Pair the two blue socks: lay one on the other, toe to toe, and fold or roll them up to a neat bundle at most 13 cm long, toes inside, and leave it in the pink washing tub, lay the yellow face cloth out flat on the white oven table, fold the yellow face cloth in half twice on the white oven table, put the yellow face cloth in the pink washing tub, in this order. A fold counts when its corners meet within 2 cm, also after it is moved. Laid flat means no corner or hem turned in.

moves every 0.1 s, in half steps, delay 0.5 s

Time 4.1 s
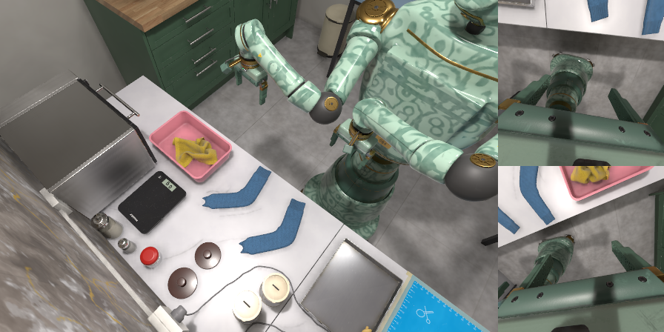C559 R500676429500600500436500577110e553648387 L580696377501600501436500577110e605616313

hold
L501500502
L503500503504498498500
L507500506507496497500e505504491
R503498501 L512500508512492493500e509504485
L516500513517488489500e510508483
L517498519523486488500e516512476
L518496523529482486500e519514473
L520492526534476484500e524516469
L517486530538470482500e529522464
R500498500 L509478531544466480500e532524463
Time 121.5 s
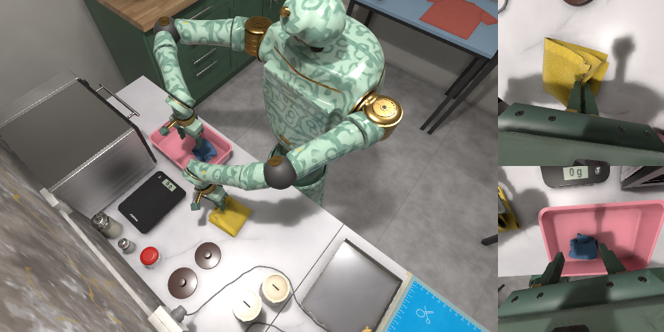C559 R444715407500600500417500556066e430648476 L473745351531593479423537552008e518662343

L483462511516502522500
L493452505517502525500
L506448498517500525500
R502500499 L521442487518500523500
R504500494 L536438478517500521503
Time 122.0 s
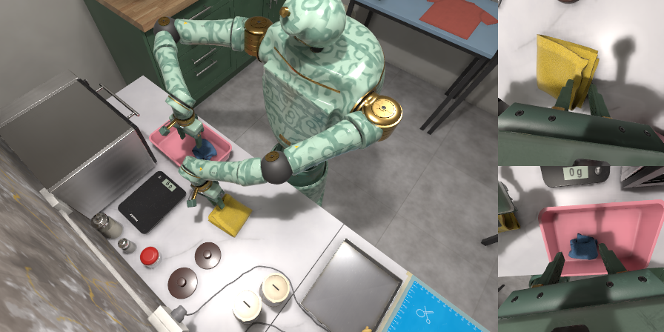C559 R444715407500600500417500556066e430648476 L469744355530593480422535552030e516664348

R514504477 L555444471511502517500
R527508456 L572456466508504510500
R536512435 L589468459505506502503
R545516421 L600476454502508499506
R549516415 L604478453499508498500
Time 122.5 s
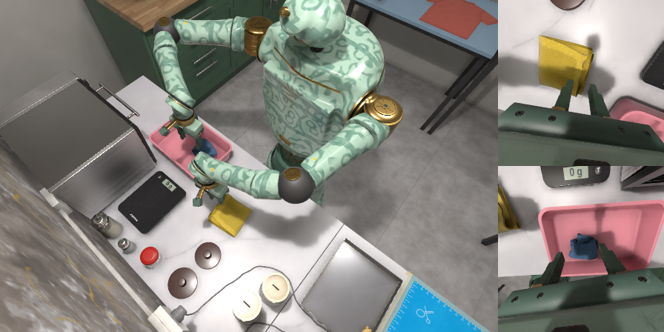C559 R445715406500600500417500556066e430648476 L470730354507600495418508556030e526652329

R547516415 L605478454499508498503
R550518417 L605478454499508498500
R550518417 L606480452500508496504
R549516415 L606480452500508496500
R549516415 L605478454499508498503
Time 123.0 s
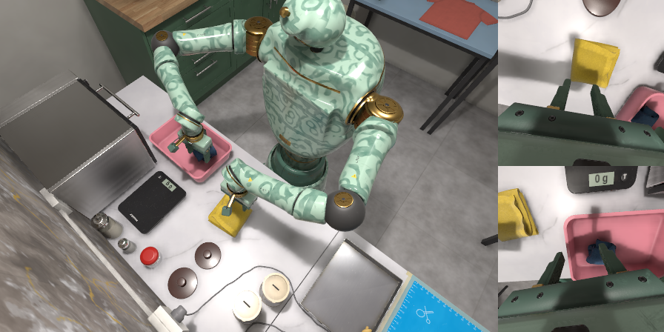C559 R453719390500600500417499556066e430649459 L492720343499600500421499561039e549643308

R546516418 L603480457499508498500
R542514424 L595482458500508496500
R535512438 L577484466500508496500
R527510454 L557488476
R514504477 L531494487499502498500
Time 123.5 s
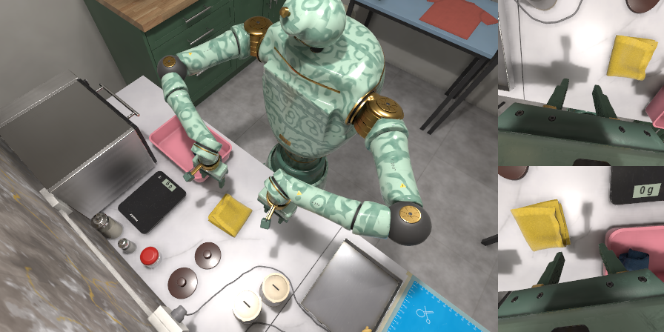C559 R467724366500600501417499556066e438652433 L520714330499600500425499567049e580640299

L511500495
R498498501
hold
hold
hold
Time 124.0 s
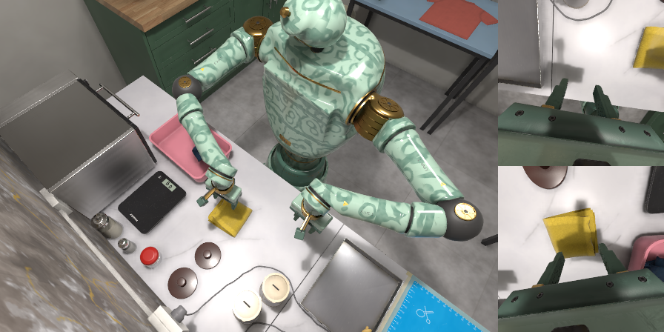C559 R476728350500600501417499556066e450656415 L541709322499600500429499571049e609641301

R499524498
R498552496
R499566498
R497564499500502500500
R497554499
R499544498
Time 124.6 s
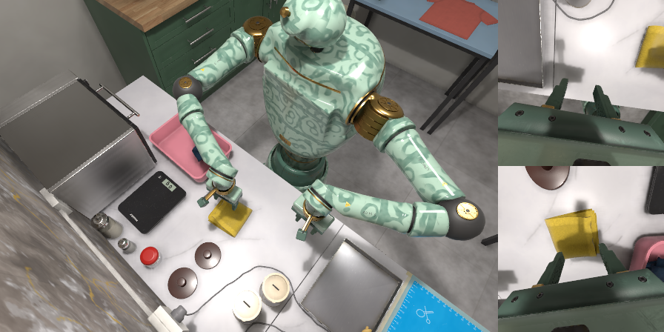C559 R476728349499600500417499556066e451658414 L541709321500600500430500571049e610642302

R502538499
R500532500
R501520502
hold
R500506500500500500490
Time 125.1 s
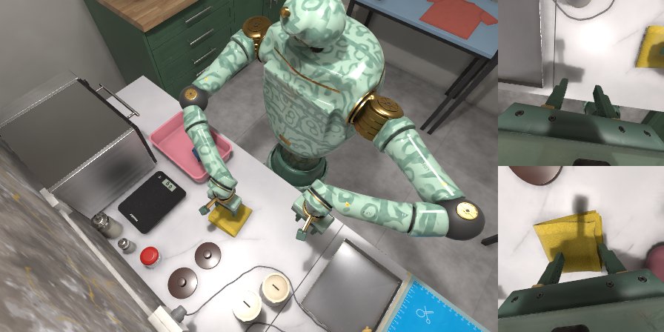C559 R476745349500600501418499557066e455668413 L541709321500600500430500571049e610642302

R500506500500500500490
R499506503500500500496
hold
hold
hold
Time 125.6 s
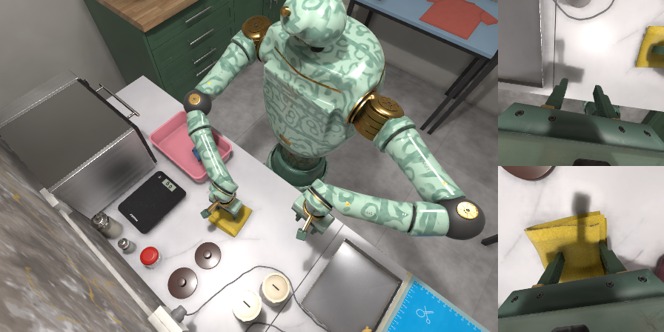C559 R476750349499600500418500557065e456671413 L541709321500600500430500571049e610642302

R499506503501500502490
R499506503501500502490
R499506503500500500496
hold
R499504503502500499490
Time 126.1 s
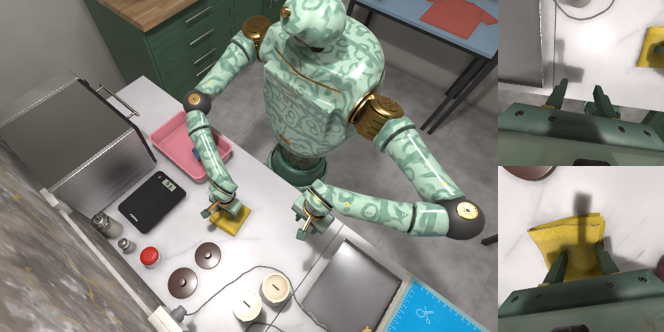C559 R476750348500600500417500556052e456671413 L541709321500600500430500571049e610642302

R499504503503500501490
R499506503501500502495
hold
hold
hold
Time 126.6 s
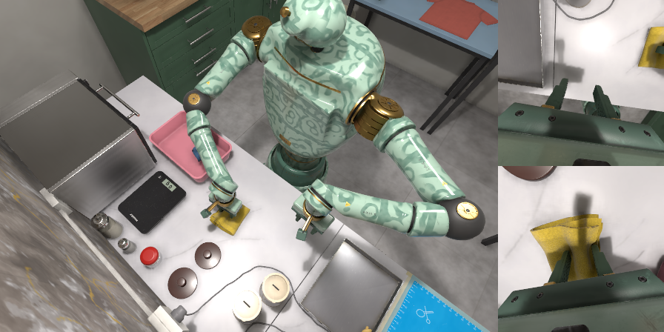C559 R476750348500600499417500556031e456671414 L541709321500600500430500571049e610642302

R499506503502500499490
R499506503502500499490
R499506503500500500490
R499506503501500502490
hold
hold
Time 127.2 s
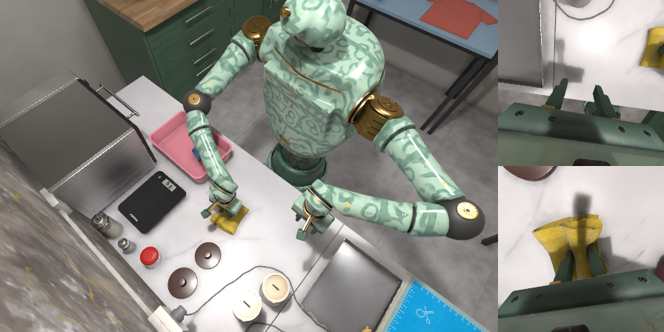C559 R476750348500600499417500556027e456671413 L541709321500600500430500571049e610642302

R499508503500500500491
R499508503500500500491
R499508503502500499492
R499506503502500499492
R499506503500500500492
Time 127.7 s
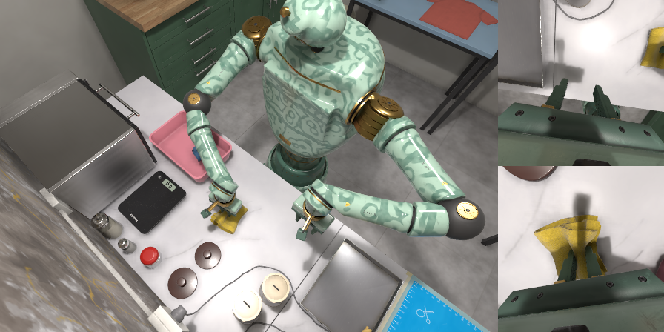C559 R476750348499600500417500556018e456671413 L541709321500600500430500571049e610642302

hold
hold
hold
R501508502503500501500
hold
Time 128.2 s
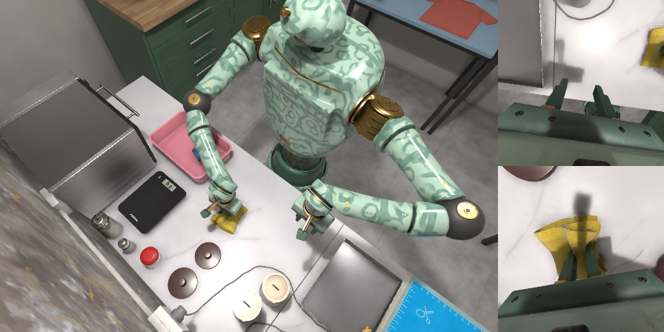C559 R476750348500600500417500556017e456671413 L541709321500600500430500571049e610642302

R499506503
hold
R498492505
R495466513500502500500
R490436517
R488414522
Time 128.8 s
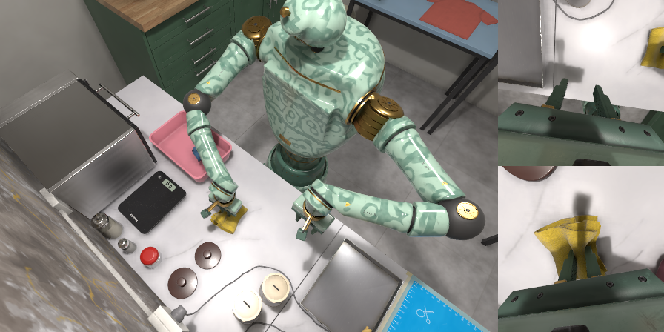C559 R476750348500600500418500557017e456671413 L541709321500600500430500571049e610642302

R488404524503502501500e467430520
R485404526e472428520
R477414540502502499500
R464428560500504500500
R451450581502506499500
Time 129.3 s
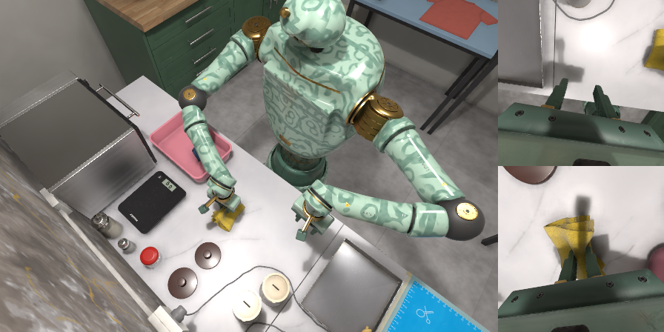C559 R474742350500600499418500557016e452666416 L541709321500600500430500571049e610642302

R441478594502506499500
R438496601502506499500
R436502607502506499500
R436502607502506499500
R433502606503506501500
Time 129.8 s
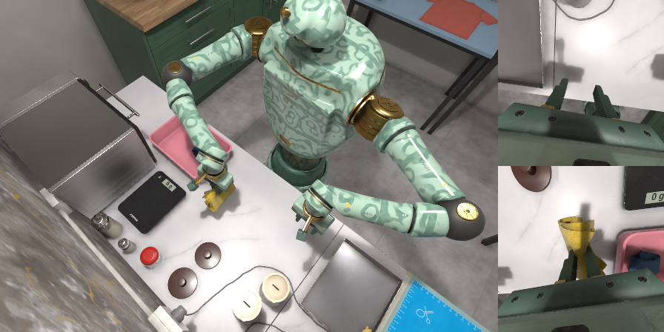C559 R468719360499600499419500559016e442649426 L541709321500600500430500571049e610642302

R435504605503506501500
R436504607502506499500
R435502605500508500500
R436502602
R444502590503506501500
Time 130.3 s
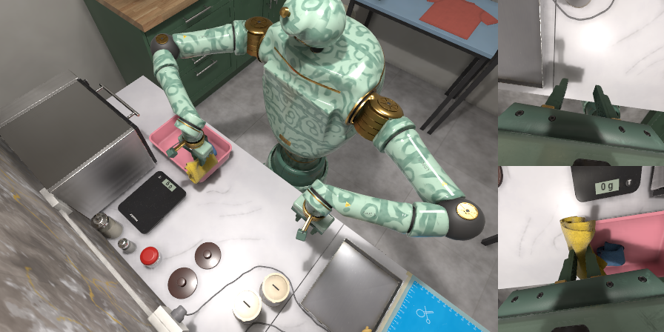C559 R452716387500600499422501563016e431647455 L541709321500600500430500571049e610642302

R458502571
R475502545502504499500
R489500520
hold
hold
